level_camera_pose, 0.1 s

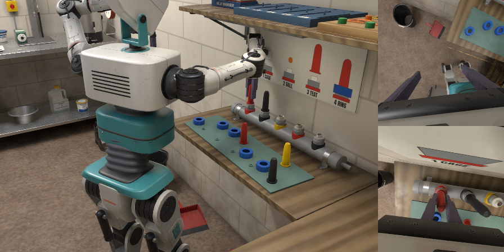R 288 578 1601, 0 100 0, 50 0 -86, 25. L -218 393 1567, 0 100 0, 85 0 -53, 128. Base. Camera 718, 0 42 91, 100 1 0
R572645650500600500550500414025 L446598642500600500585500447128 B500500500

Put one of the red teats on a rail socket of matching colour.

R572645650500600500550500414040
